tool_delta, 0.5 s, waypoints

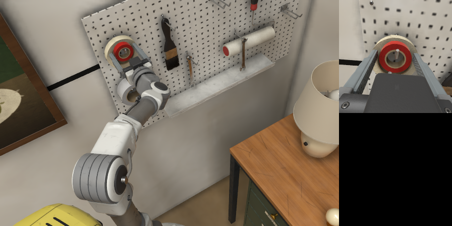R -235 683 817, -47 5 88, 88 0 47, 71. Camera 1295, -10 77 62, 99 13 0

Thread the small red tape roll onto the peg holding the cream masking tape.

R499500485500500500509
